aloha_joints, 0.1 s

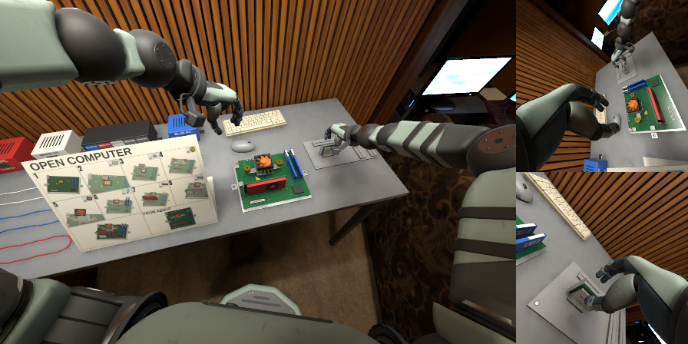R joints 113 23 23 76 -1 2 -43, 680 -197 102, 19 7 -98, 92 34 20, 35, tips 13 15 104, 20 63 105, 5 63 105, -8 34 55. L joints 170 24 23 118 11 -23 -35, 464 119 342, 4 0 -100, -78 63 -4, 32, tips 13 -17 104, 20 -62 105, 5 -62 105, -8 -34 55. Torso joints 726. Base. Head 7 54. Camera 127 8 649, 58 7 -81, 12 -99 0
[2.969, 0.410, 0.395, 2.060, 0.187, -0.404, -0.611, 0.40, 0.013, -0.017, 0.104, 0.020, -0.062, 0.105, 0.005, -0.062, 0.105, -0.008, -0.034, 0.055, 1.965, 0.393, 0.403, 1.323, -0.012, 0.028, -0.743, 0.44, 0.013, 0.015, 0.104, 0.020, 0.063, 0.105, 0.005, 0.063, 0.105, -0.008, 0.034, 0.055, 0.726, 0.000, 0.000, 0.000, 0.121, 0.949]

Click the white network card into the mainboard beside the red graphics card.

[2.970, 0.411, 0.395, 2.061, 0.187, -0.404, -0.611, 0.40, 0.013, -0.017, 0.104, 0.020, -0.062, 0.105, 0.004, -0.062, 0.105, -0.008, -0.034, 0.055, 1.921, 0.405, 0.396, 1.234, -0.054, -0.015, -0.761, 0.44, 0.013, 0.015, 0.104, 0.019, 0.063, 0.105, 0.005, 0.063, 0.105, -0.008, 0.034, 0.055, 0.726, 0.000, 0.000, 0.000, 0.121, 0.949]
